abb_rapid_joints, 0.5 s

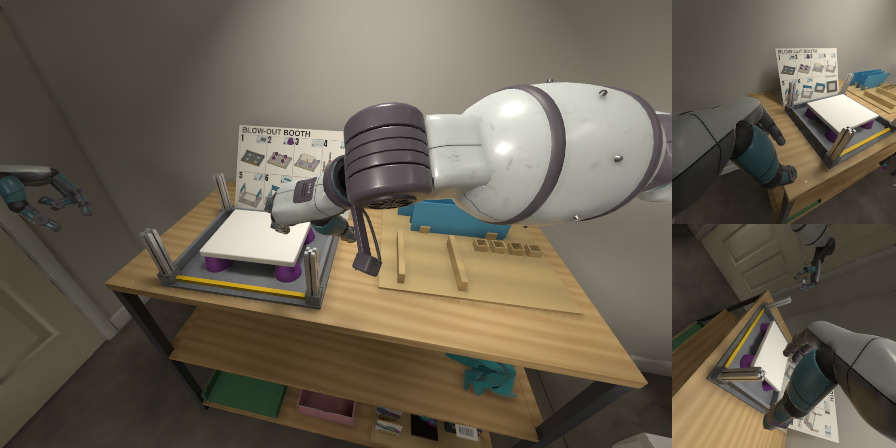R joints 126 47 -87 136 53 -68 19, 621 -33 239, 54 -22 -81, 40 92 2, 104, tips 22 -6 153, 30 119 155, 6 118 154. L joints 93 48 -25 49 95 -96 -23, 824 523 188, -28 -50 -82, -87 49 0, 25, tips 22 -26 154, 22 -90 155, 9 -54 93. Torso joints 406. Base. Head -9 36. Camera 233 -12 533, 80 -12 -59, -15 -99 0
T_ROB_R: MoveAbsJ [126.4,47.4,-87.4,136.0,52.9,-68.3,19.0], vmax, fine, tool0;
T_ROB_R: g_MoveTo 104.1;
T_ROB_R: Set_thumb [22.0,-6.0,153.4];
T_ROB_R: Set_index [29.9,119.3,155.3];
T_ROB_R: Set_middle [5.8,117.7,154.3];
T_ROB_L: MoveAbsJ [93.1,48.0,-25.2,49.1,94.5,-96.4,-22.8], vmax, fine, tool0;
T_ROB_L: g_MoveTo 25.3;
T_ROB_L: Set_thumb [21.6,-26.3,153.5];
T_ROB_L: Set_index [22.0,-89.6,154.8];
T_ROB_L: Set_middle [8.8,-54.4,92.9];
Set_torso [406.0];
Set_base [0.0,0.0,0.0];
Set_head [-8.6,36.0];

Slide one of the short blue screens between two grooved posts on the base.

T_ROB_R: MoveAbsJ [124.1,53.6,-89.7,132.3,46.1,-74.9,27.9], vmax, fine, tool0;
T_ROB_R: g_MoveTo 66.9;
T_ROB_R: Set_thumb [21.3,14.7,153.3];
T_ROB_R: Set_index [29.9,101.3,154.3];
T_ROB_R: Set_middle [5.8,97.8,154.3];
T_ROB_L: MoveAbsJ [92.7,47.9,-25.3,49.0,94.5,-96.2,-23.0], vmax, fine, tool0;
T_ROB_L: g_MoveTo 25.5;
T_ROB_L: Set_thumb [21.4,-26.4,153.5];
T_ROB_L: Set_index [21.8,-89.6,154.8];
T_ROB_L: Set_middle [8.3,-54.5,92.9];
Set_torso [408.8];
Set_base [-0.1,0.0,0.0];
Set_head [-8.7,36.0];
